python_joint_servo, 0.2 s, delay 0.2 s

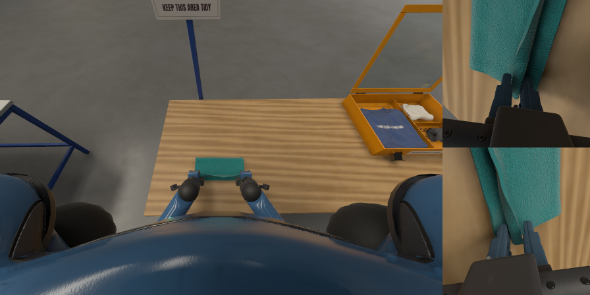R joints -34 -28 126 -19 -69 -56, 359 -113 30, 57 1 -82, 82 2 57, 21. L joints -31 -29 127 -19 -68 -56, 359 128 31, 57 1 -82, -82 -1 -57, 15. Torso joints 679. Base. Head 0 60. Camera 97 0 788, 50 0 -87, 0 -100 0
right.servo_j([-0.585, -0.489, 2.203, -0.334, -1.202, -0.969])
right.gripper.move(0.021)
left.servo_j([-0.536, -0.505, 2.212, -0.330, -1.190, -0.979])
left.gripper.move(0.015)
torso.move(0.679)
base.move(0.000, 0.000, 0.000)
head.move(0.001, 1.048)

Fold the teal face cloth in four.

right.servo_j([-0.624, -0.523, 2.240, -0.337, -1.239, -0.937])
right.gripper.move(0.024)
left.servo_j([-0.583, -0.540, 2.247, -0.339, -1.226, -0.937])
left.gripper.move(0.024)
head.move(0.003, 1.046)
